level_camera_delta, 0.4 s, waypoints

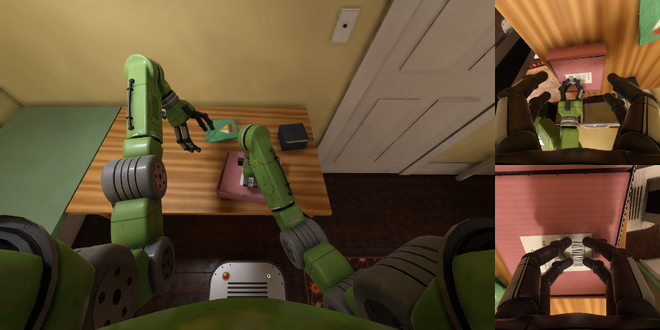R 19 662 356, 0 100 1, -17 1 -99, 15, tips 19 -16 146, 18 15 147, -18 16 147, -18 -15 147. L -167 513 444, 44 88 -16, 34 0 94, 90, tips 18 53 147, 18 -53 147, -18 -53 146, -18 53 147. Base. Head 0 57. Camera 740, 0 84 54, 100 0 0

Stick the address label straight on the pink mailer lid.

R500505499499500500502t499499501i500501500m500501500r500498501 L500500500500500500501t500500500i500499500m500500500r500501500 B500500500 E500500
